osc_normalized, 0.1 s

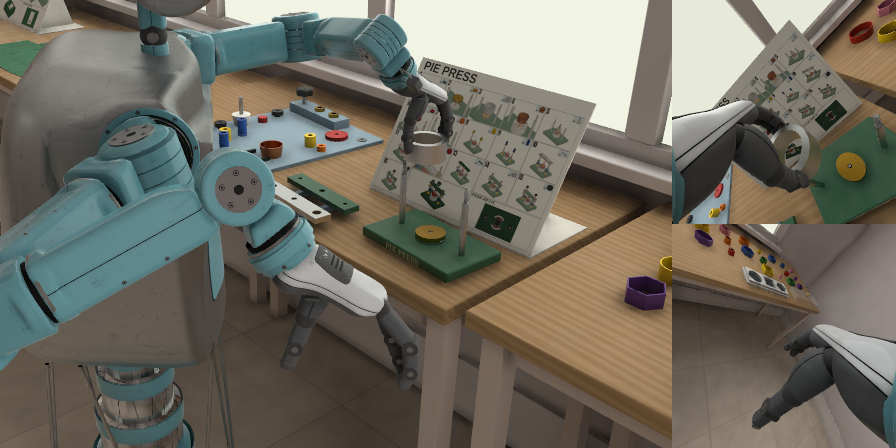R 271 -479 222, 0 0 -100, 96 -29 0, 96, tips 15 -12 123, 21 106 124, 4 106 125. L 530 203 197, 1 1 -100, -86 -51 -2, 70, tips 15 -4 125, 24 -89 126, 6 -90 125. Base. Camera 153 -1137 710, 14 89 -44, 99 -15 1

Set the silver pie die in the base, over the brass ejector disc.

[0.000, 0.000, 0.000, 0.000, 0.000, 0.000, -1.00, 0.000, 0.000, 0.000, 0.000, 0.000, 0.000, 0.000, 0.000, 0.000, 0.010, -0.073, -0.087, 0.004, 0.004, -0.015, -0.15, 0.000, 0.000, 0.000, 0.000, 0.000, 0.000, 0.000, 0.000, 0.000, 0.000, 0.000, 0.000]
